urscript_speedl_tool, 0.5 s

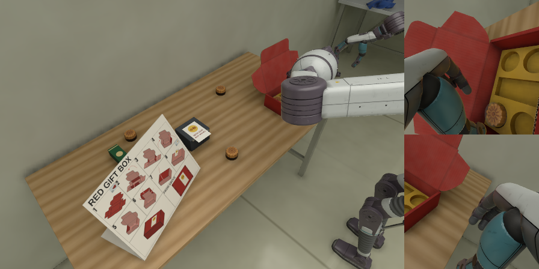R 727 744 1223, -18 98 -9, -77 -8 63, 70, tips 21 13 153, 30 103 155, 6 104 155. L 405 772 1062, -40 92 4, -2 3 -100, 37, tips 21 -18 153, 21 -98 154, 9 -54 91. Base. Camera 1697, -3 72 69, 100 4 0

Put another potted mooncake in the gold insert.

speedl(in_tool([0.000, 0.000, 0.000, 0.00, 0.00, 0.00]), a=5) # right
rq_move(103) # right
set_thumb([0.000, 0.000, 0.000]) # right
set_index([0.000, 0.000, 0.000]) # right
set_middle([0.000, 0.000, 0.000]) # right
speedl(in_tool([-0.093, 0.120, 0.018, 0.01, 0.23, -0.63]), a=5) # left
rq_move(167) # left
set_thumb([-0.001, 0.004, 0.000]) # left
set_index([0.000, -0.002, 0.000]) # left
set_middle([0.000, 0.000, 0.000]) # left
set_base([0.000, 0.000, 0.000])
